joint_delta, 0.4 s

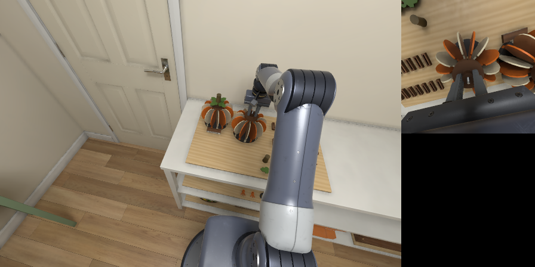R joints -5 56 54 1 69 5, 652 54 988, 1 1 -100, 0 100 1, 22. Torso joints 570. Base. Camera 15 170 1588, 60 14 -79, 22 -97 0

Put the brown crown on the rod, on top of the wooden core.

R500506501500493500496 B500500500
